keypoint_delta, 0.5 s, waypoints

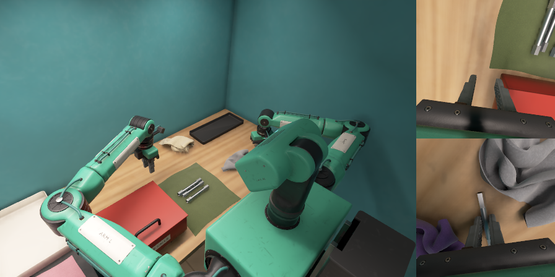R 301 828 983, 0 100 0, -98 0 -19, 13. L -223 723 737, 1 100 0, 70 0 -72, 34. Base. Camera 841, 2 61 79, 100 -3 0

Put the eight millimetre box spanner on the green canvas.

R495446499496500497505500500 L500500500500501501499501501
